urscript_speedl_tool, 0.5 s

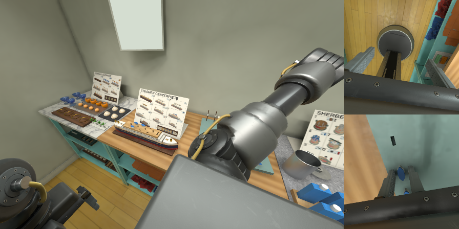R 369 597 405, 0 100 0, 31 0 95, 28. L -228 362 51, 0 100 0, 45 0 89, 110. Base. Head -63 35. Camera 630, 0 58 81, 100 0 0

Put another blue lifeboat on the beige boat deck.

speedl(in_tool([0.000, 0.000, 0.001, 0.00, 0.00, 0.00]), a=5) # right
rq_move(239) # right
speedl(in_tool([0.000, 0.000, 0.000, 0.00, 0.00, 0.00]), a=5) # left
rq_move(0) # left
set_base([0.000, 0.000, 0.000])
set_head([0.00, 0.00])
